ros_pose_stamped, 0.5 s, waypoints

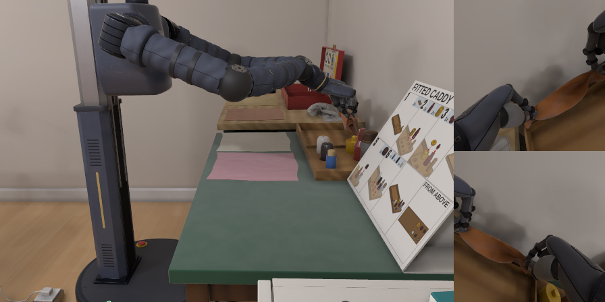R 717 5 866, 27 12 -95, 96 -2 27, 0, tips 18 50 122, 18 64 124, 6 45 62, -10 43 56, -22 42 51. L 730 181 855, 27 -13 -95, -96 3 -28, 0, tips 14 -45 125, 23 -46 124, 6 -57 127, -11 -43 56, -22 -42 51. Base. Camera 453 -1313 1150, -10 95 -29, 100 9 -3
right_pose: {position: {x: 0.7169, y: 0.0047, z: 0.8664}, orientation: {x: 0.701, y: 0.697, z: 0.139, w: 0.056}}
right_gripper: {position: 0.0000}
right_thumb: {thumb_x: 0.0184, thumb_y: 0.0504, thumb_z: 0.1217}
right_index: {index_x: 0.0178, index_y: 0.0641, index_z: 0.1242}
right_middle: {middle_x: 0.0061, middle_y: 0.0454, middle_z: 0.0625}
right_ring: {ring_x: -0.0102, ring_y: 0.0433, ring_z: 0.0560}
right_little: {little_x: -0.0218, little_y: 0.0419, little_z: 0.0510}
left_pose: {position: {x: 0.7295, y: 0.1806, z: 0.8554}, orientation: {x: -0.683, y: 0.714, z: -0.142, w: 0.055}}
left_gripper: {position: 0.0000}
left_thumb: {thumb_x: 0.0139, thumb_y: -0.0450, thumb_z: 0.1249}
left_index: {index_x: 0.0235, index_y: -0.0455, index_z: 0.1241}
left_middle: {middle_x: 0.0063, middle_y: -0.0569, middle_z: 0.1271}
left_ring: {ring_x: -0.0106, ring_y: -0.0432, ring_z: 0.0560}
left_little: {little_x: -0.0220, little_y: -0.0420, little_z: 0.0510}
base: {forward: 0.0000, left: 0.0000, turn_left: 0.000}

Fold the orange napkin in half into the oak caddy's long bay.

right_pose: {position: {x: 0.7060, y: 0.0049, z: 0.8586}, orientation: {x: 0.706, y: 0.693, z: 0.135, w: 0.050}}
right_thumb: {thumb_x: 0.0189, thumb_y: 0.0695, thumb_z: 0.1114}
right_index: {index_x: 0.0195, index_y: 0.0426, index_z: 0.1160}
right_middle: {middle_x: 0.0061, middle_y: 0.0455, middle_z: 0.0624}
right_ring: {ring_x: -0.0103, ring_y: 0.0435, ring_z: 0.0556}
right_little: {little_x: -0.0212, little_y: 0.0411, little_z: 0.0517}
left_pose: {position: {x: 0.7195, y: 0.1805, z: 0.8483}, orientation: {x: -0.682, y: 0.717, z: -0.135, w: 0.049}}
left_thumb: {thumb_x: 0.0177, thumb_y: -0.0685, thumb_z: 0.1150}
left_index: {index_x: 0.0201, index_y: -0.0371, index_z: 0.1206}
left_middle: {middle_x: 0.0053, middle_y: -0.0414, middle_z: 0.1195}
left_ring: {ring_x: -0.0108, ring_y: -0.0433, ring_z: 0.0560}
left_little: {little_x: -0.0214, little_y: -0.0420, little_z: 0.0511}
